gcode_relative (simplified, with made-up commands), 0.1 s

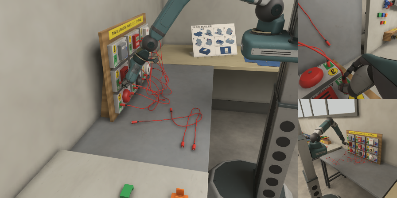R 674 297 1006, 74 -28 -61, -9 86 -51, 12, tips 15 28 124, 16 65 125, 7 44 67. Base. Camera 154 1236 1442, 34 -83 -45, -93 -37 -4

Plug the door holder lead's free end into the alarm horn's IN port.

G91 G1 X-2.1 Y-0.8 Z-1.0 A-0.4 B-0.7 C0.5 S11.1
M100 (middle) 0.0 1.0 2.2
